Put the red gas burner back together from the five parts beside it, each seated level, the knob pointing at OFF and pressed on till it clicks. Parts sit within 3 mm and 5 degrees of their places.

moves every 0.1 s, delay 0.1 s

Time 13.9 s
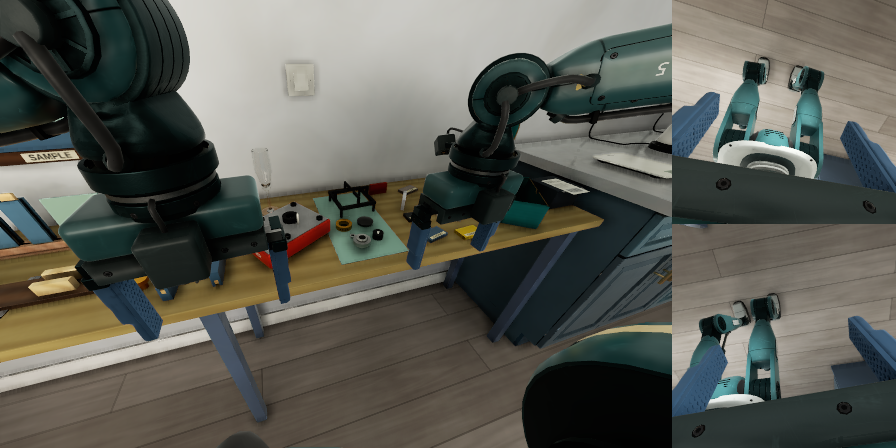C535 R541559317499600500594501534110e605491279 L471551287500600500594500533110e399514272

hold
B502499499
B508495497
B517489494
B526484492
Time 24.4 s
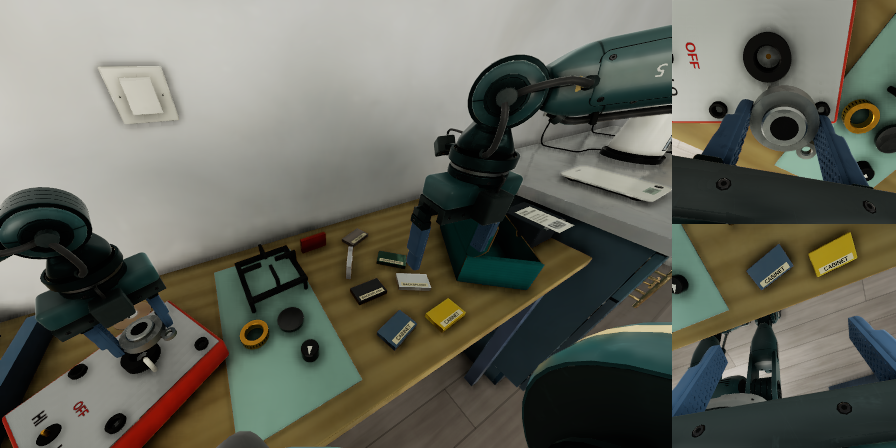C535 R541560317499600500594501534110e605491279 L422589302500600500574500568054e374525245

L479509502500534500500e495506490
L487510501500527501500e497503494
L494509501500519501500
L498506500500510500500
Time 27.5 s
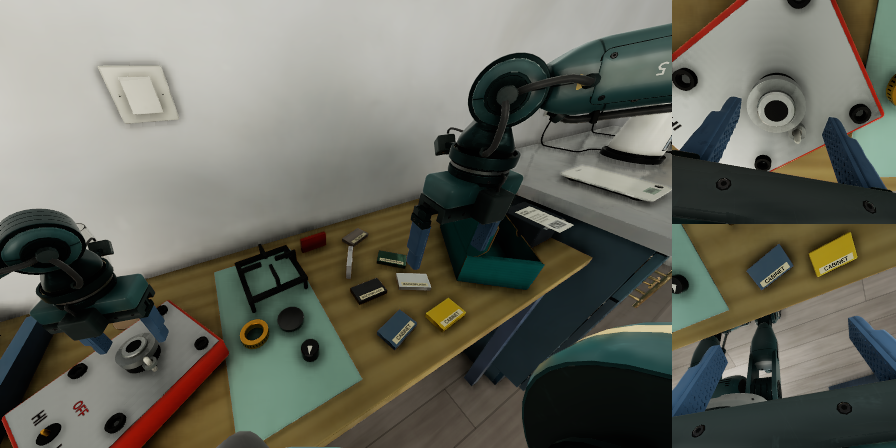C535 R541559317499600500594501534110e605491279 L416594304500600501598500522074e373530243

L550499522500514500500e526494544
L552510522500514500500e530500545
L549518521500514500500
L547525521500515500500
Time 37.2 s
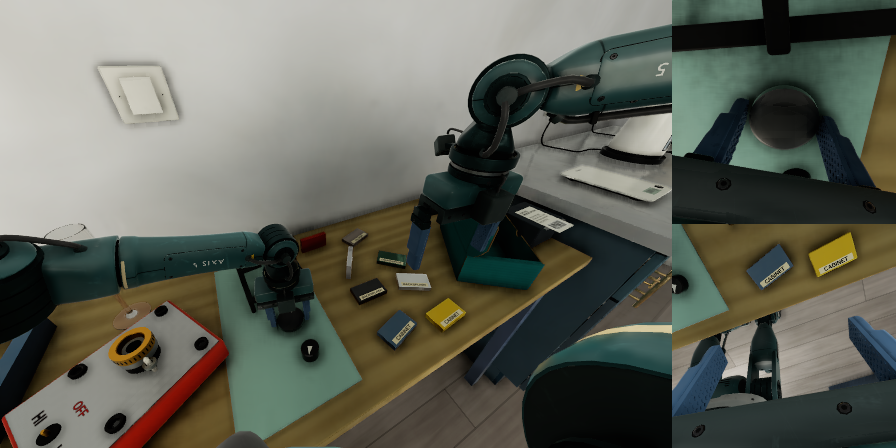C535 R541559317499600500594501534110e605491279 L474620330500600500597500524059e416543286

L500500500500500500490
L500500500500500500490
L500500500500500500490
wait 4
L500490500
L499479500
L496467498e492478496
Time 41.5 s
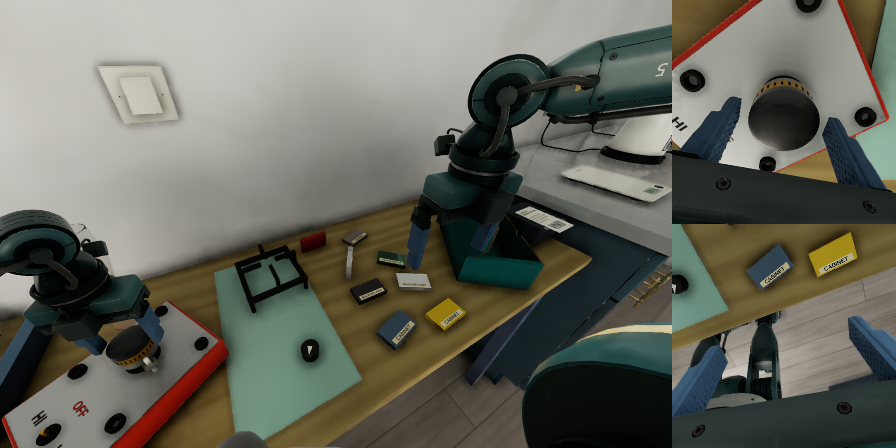C535 R541559317499600500594501534110e605491279 L413596303500600500597500524076e372531241

hold
L500495500
L500486499
L504479506500499500500
L511477517500498500500
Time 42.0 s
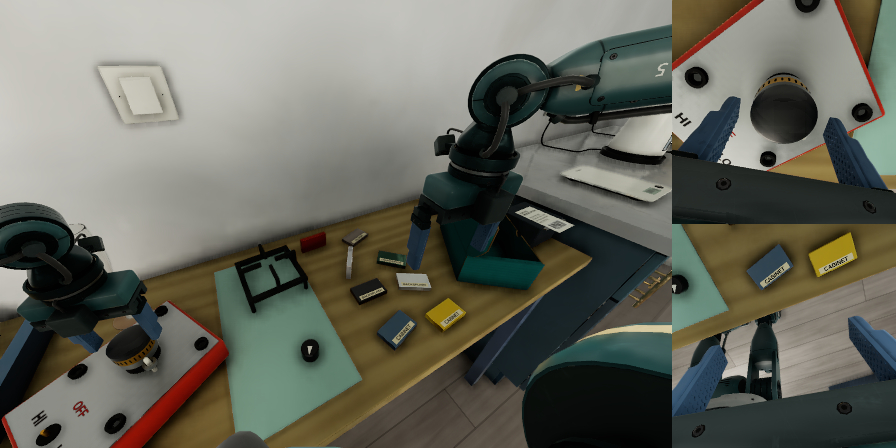C535 R541559317499600500594501534110e605491279 L413593303500600500597500524076e371530240

L519483529500496500496
L524492537500494500500e522491539
L528499542500493500500e527494543
L528502543500493500500e530499543
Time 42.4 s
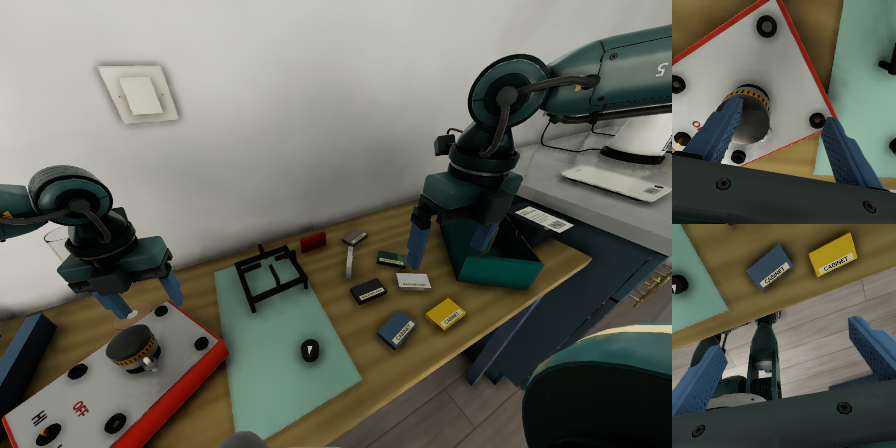C535 R541559317499600500594501534110e605491279 L422587316500600500595500531072e377526251

L528505542500493499500e531503540
L527507542500493499500e533504537
L528510543500493500500
L528512543501494500500
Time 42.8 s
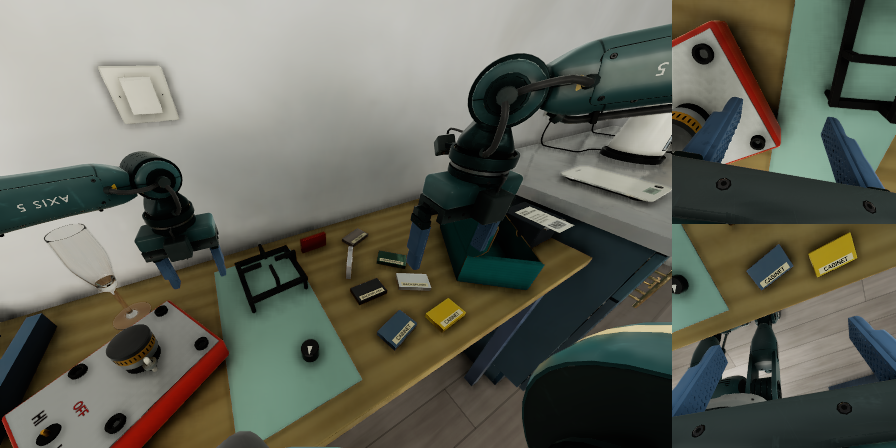C535 R541559317499600501594501534110e605491279 L433589334500600500591500541072e391526269

L526512539501494500500
L523514536501493500500
L518514529501494500500
L512514519501496500500
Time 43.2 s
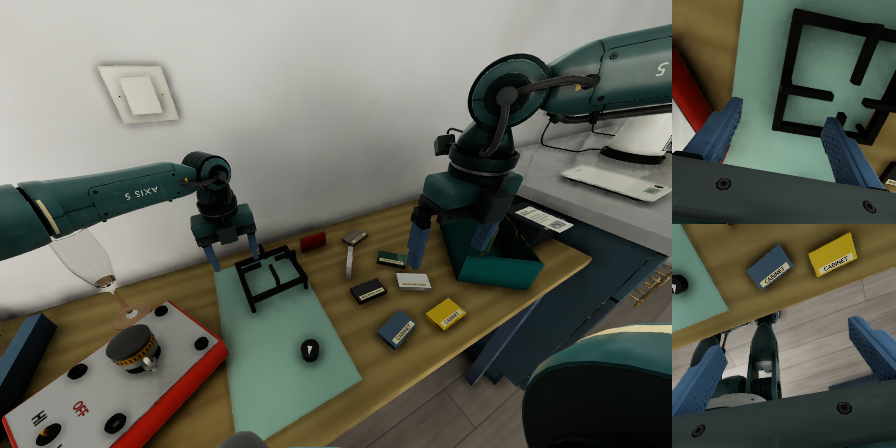C535 R541559317499600500594501534110e605491279 L444594350500600500587500549072e408531282

L506510511500497500500
hold
L500501501
hold
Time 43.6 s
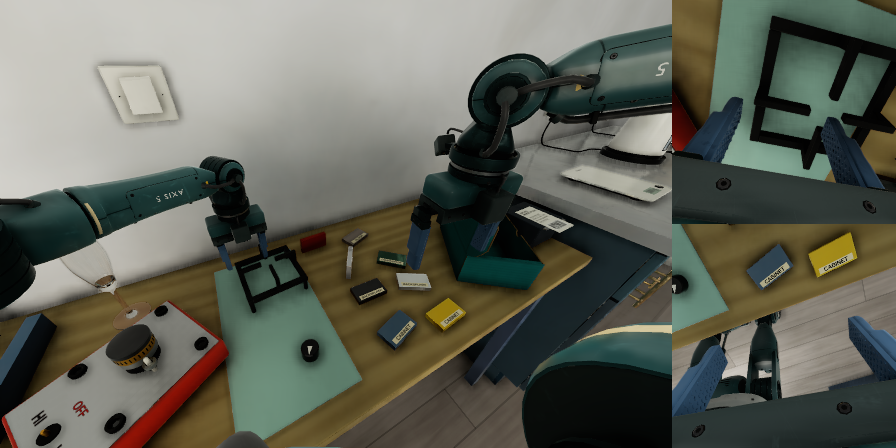C535 R541559317499600500594501534110e605491279 L447598354500600500585500552072e415535286

hold
L498511500501501501500
L498520500
L498521500
L499515501
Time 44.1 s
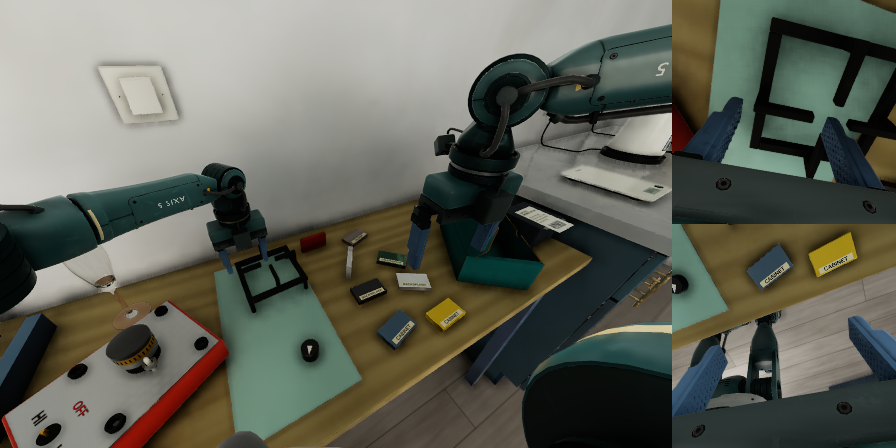C535 R541559317499600500594501534110e605491279 L446603354499600501586500551072e415538286

L500508500
hold
hold
L500500500500500500460
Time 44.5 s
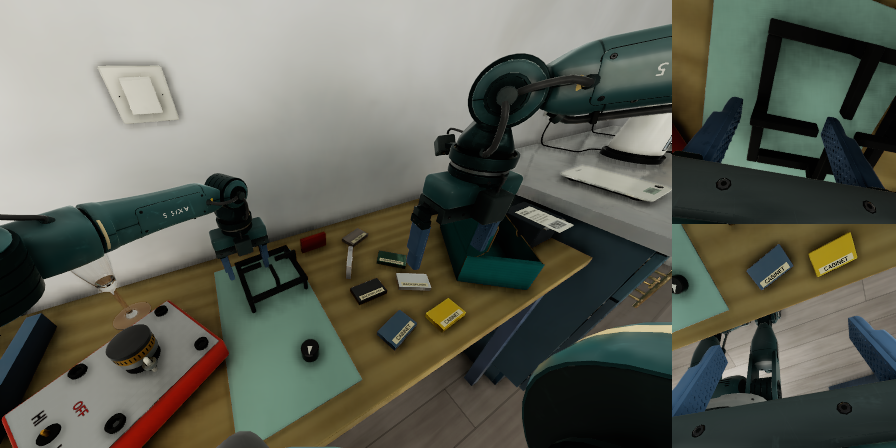C535 R541559317499600500594501534110e605491279 L446606354499600501586500551072e415539286

L500500500500500500460
L500500500500500500460
L500500500500500500460
L499500500500500500460
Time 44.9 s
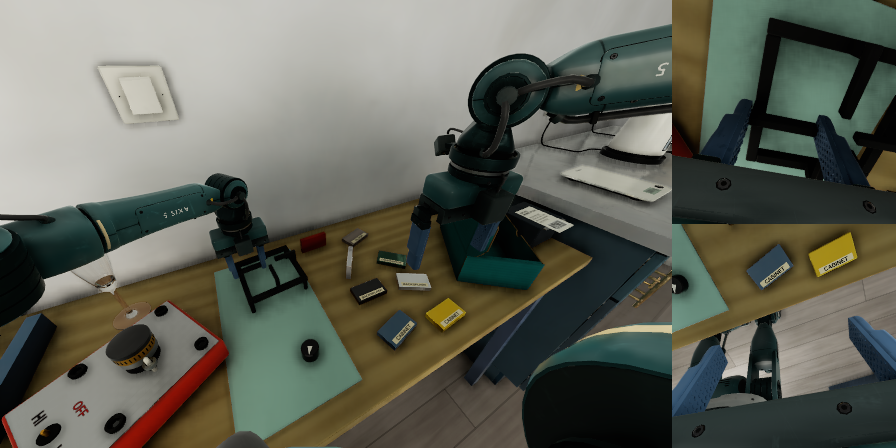C535 R541559317499600500594501534110e605491279 L446606354500600501586500551056e415539286

L499500500500500500490
L499500500500500500490
L500500500500500500490
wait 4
L499490500
L499479499
L496466493500498499500
L491461484501496499500
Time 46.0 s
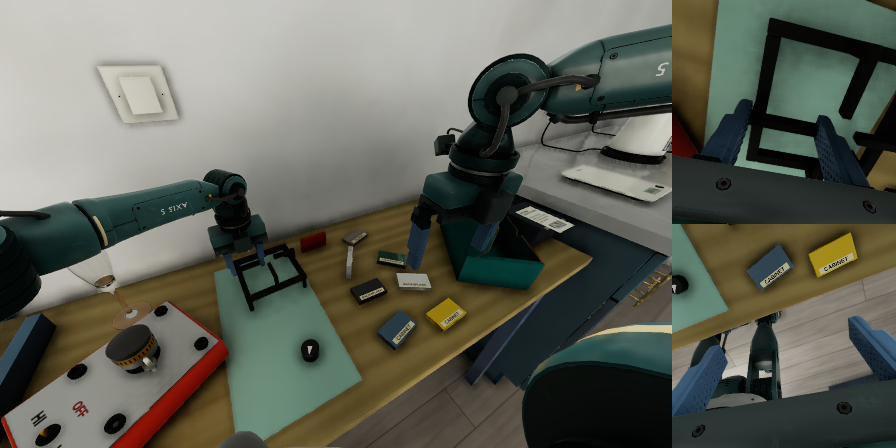C535 R541559317499600500594501534110e605491279 L446602354499600500586501551056e415537286

L483462473501493499500
L477469464500491499500e460475472
L474476458500490499500
L473481456500490500500
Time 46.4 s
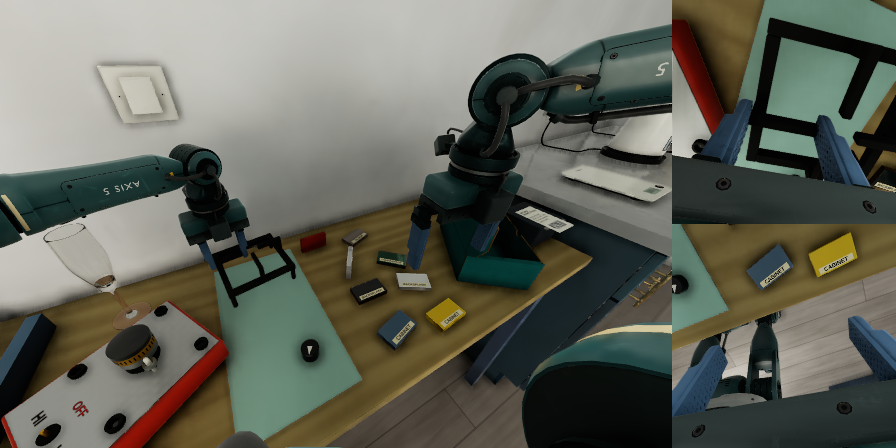C535 R541559317499600500594501534110e605491279 L439588344499600501581500559056e402527278

L472486455500490500500
L471488454500490499500
L471490454500490499500
L471492454500490499500
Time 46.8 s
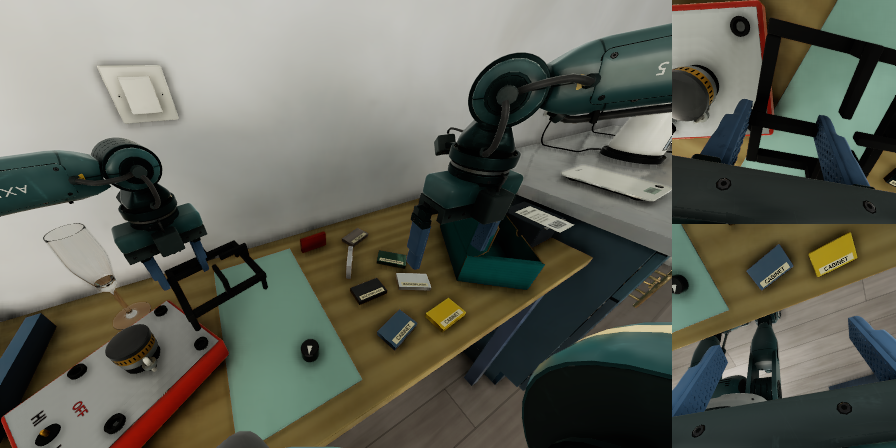C535 R541559317499600500594501534110e605491279 L426581322499600501570500571056e382522257

L471494454500490500500
L471497454500490500500e476501451
L473499457500490499500
L477502463500491499500
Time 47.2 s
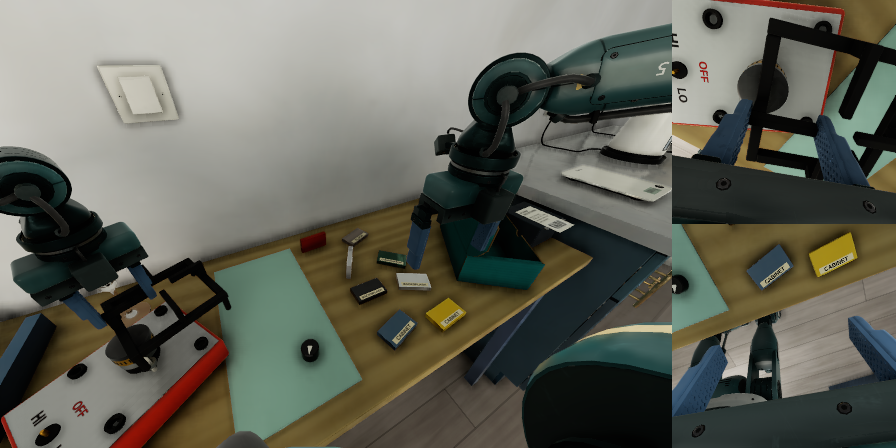C535 R541559317499600500594501534110e605491279 L415580306499600501561500580056e374522242

L482505473500493500500
L488506482500495500500
L495504492
hold
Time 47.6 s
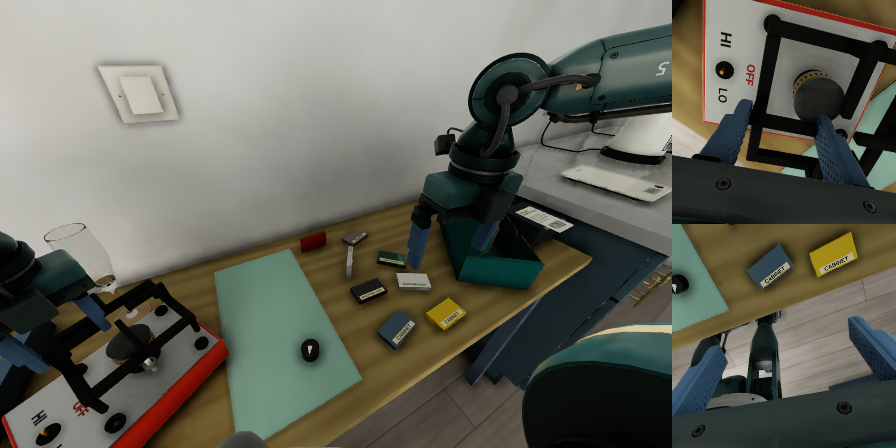C535 R541559317499600500594501534110e605491279 L408582294499600501552500585056e369526229

hold
hold
L501507500
L501516500
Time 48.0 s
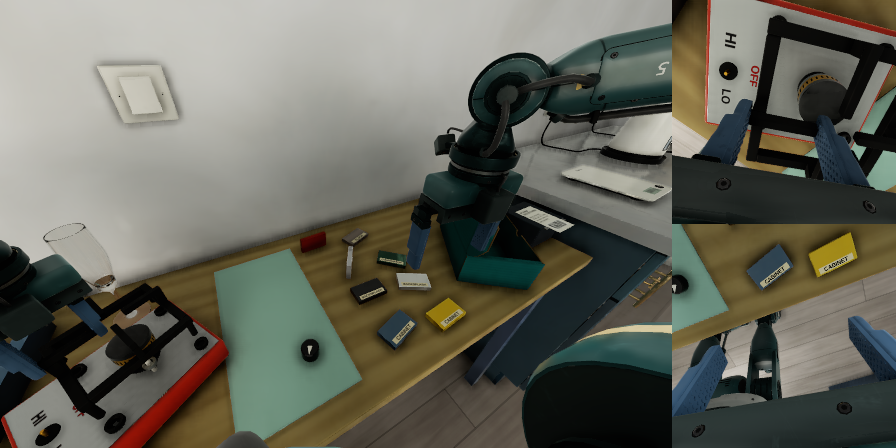C535 R541559317499600500594501534110e605491279 L407582293499600500551500586056e369526228

L500516500
L500511501
L500508500
L501508500
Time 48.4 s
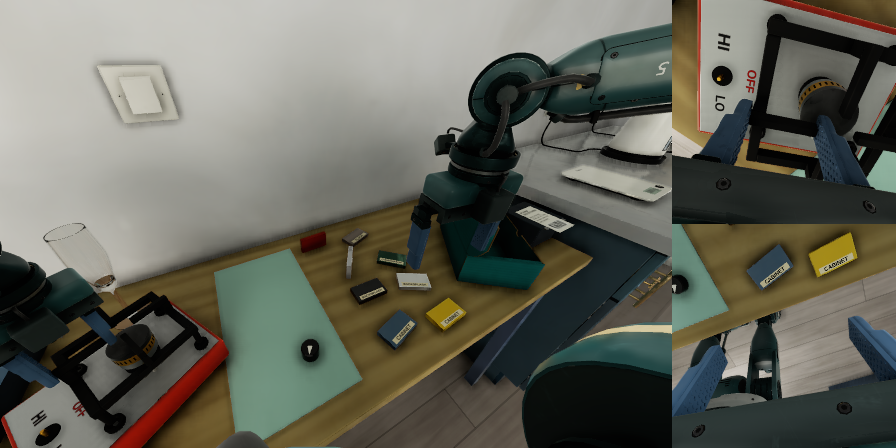C535 R541559317499600500594501534110e605491279 L407589293499600500551500586056e368528228

L501507500
L500506500
L500503500
hold
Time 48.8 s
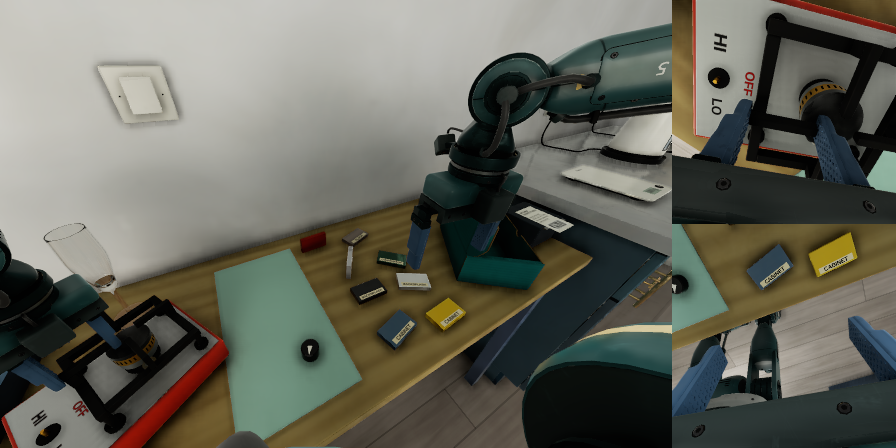C535 R541559317499600500594501534110e604491279 L407591293499600500551500586056e368530229

hold
L500505500500500500516
hold
hold
hold
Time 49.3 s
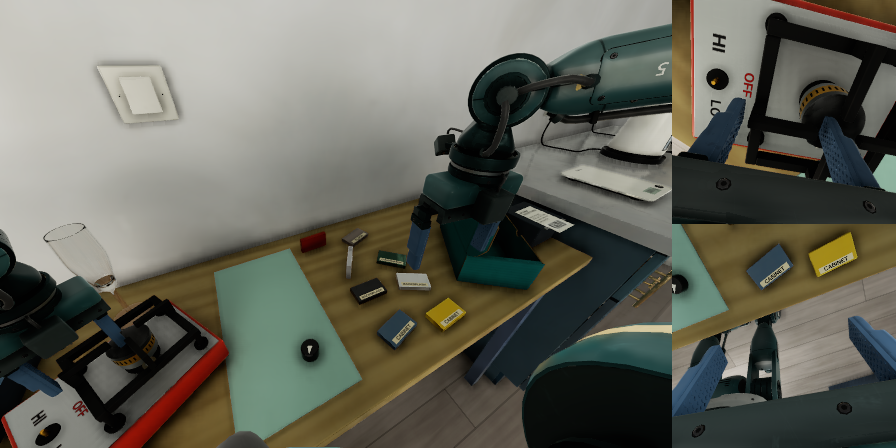C535 R541559317499600500594501534110e605491279 L407593293499600500551500586071e368530229

L500498499
L500490500
L501481500500501499500
L507472501500505499500e503487502
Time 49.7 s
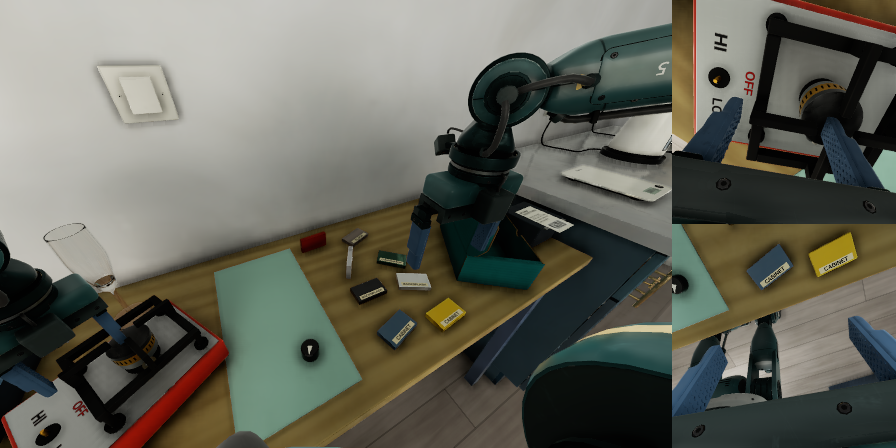C535 R541559317499600500594501534110e605491279 L407590293500600500551500586072e368529229

L515468503500511500477
L529475507500519500500
L541487511500524500500
L547500512500526500500
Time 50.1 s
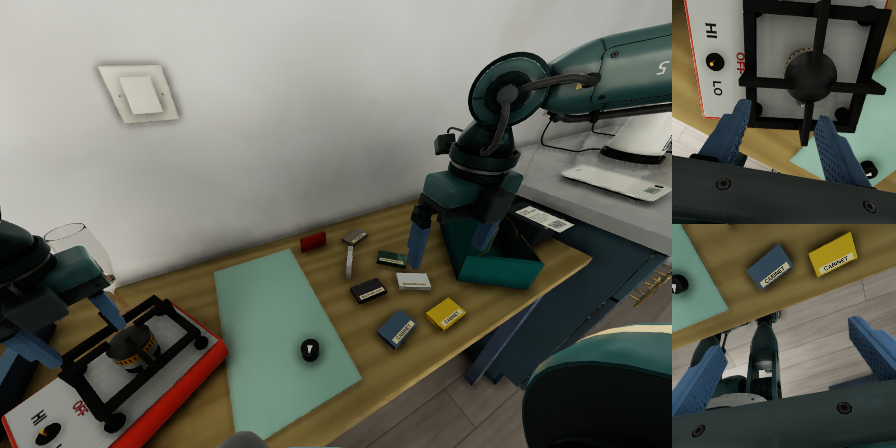C535 R541559317499600500594501534110e605491279 L416579295500600501567499574053e370524232

L548508512500527500500
L548513512500527500500e520495541
L547515512500527500500
L545517512500526500500
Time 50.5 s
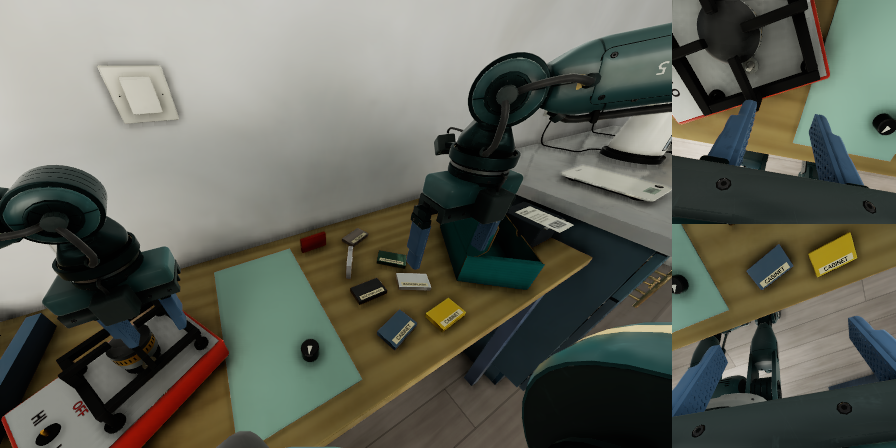C535 R541559317499600500594501534110e604491279 L439584301500600500592500538049e380521254

L545520511500527500500
L545521511500527500500
L544521511501526499500e531509534
L544523511501526499500e533510532
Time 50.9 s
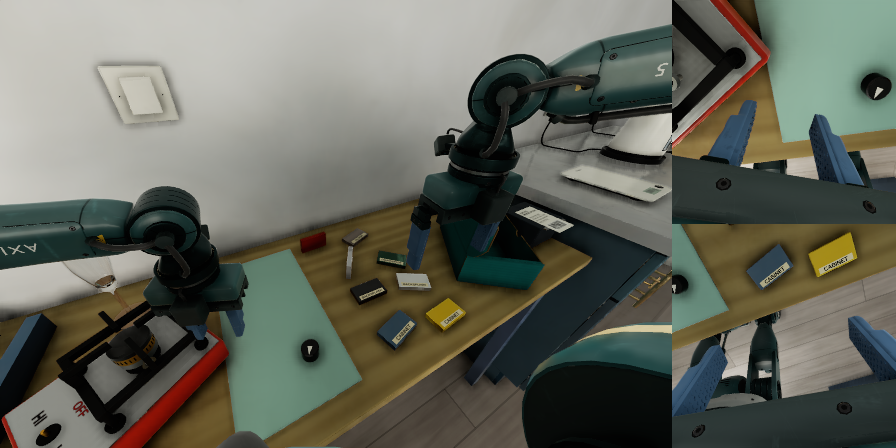C535 R541559317499600500594501534110e605491279 L455591305500600500600500505049e389524266

L543524511500527500500
L542525511500527500500
L541526510500526500500
L536525509501526500500
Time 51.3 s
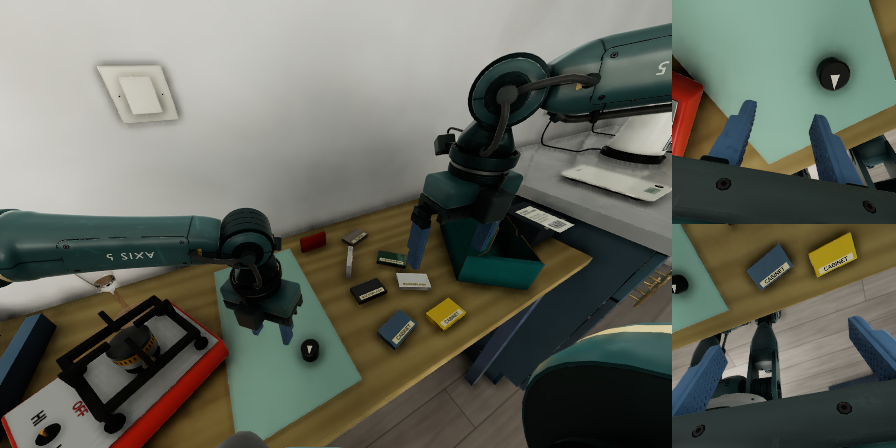C535 R541559317499600500594501534110e604491279 L473601309500600500594500466049e403529279

L532524508501526500500
L523520506500520499500
L514515503500513499500
L506508502500507500500
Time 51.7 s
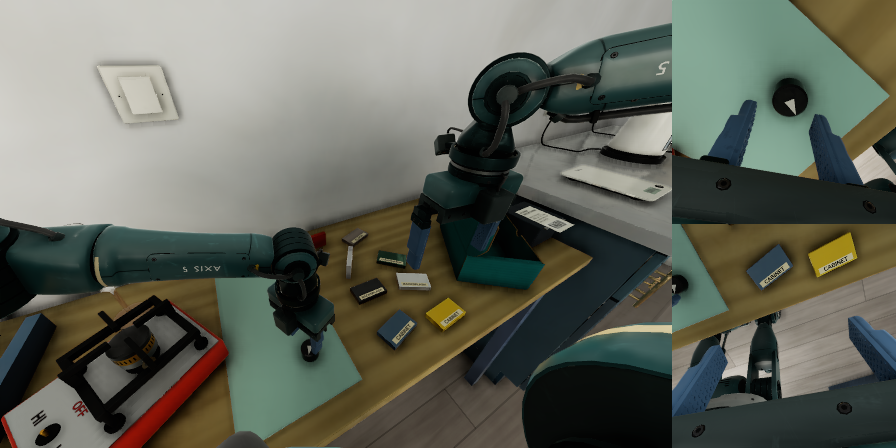C535 R541559317499600500594501534110e604491279 L486611312500600500577500436049e417537287

hold
hold
hold
hold
L500510499
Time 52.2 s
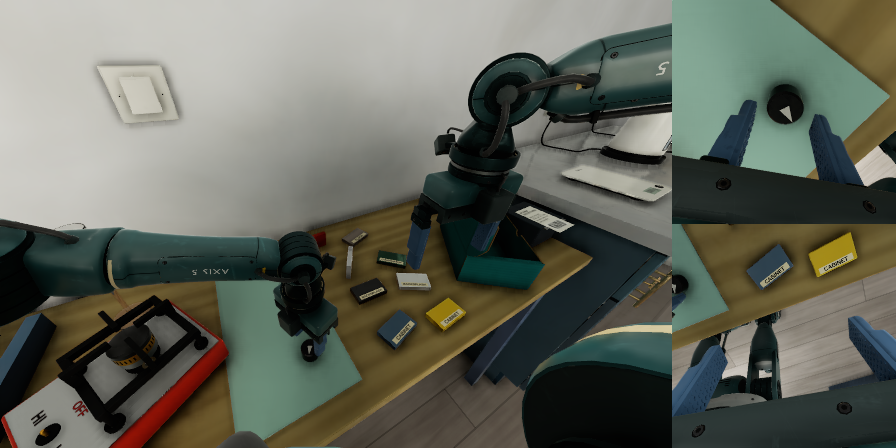C535 R541559317499600500594501534110e605491279 L486612312500600500576500435049e418538287

L500520499
L500521499
L501515500
L500508500
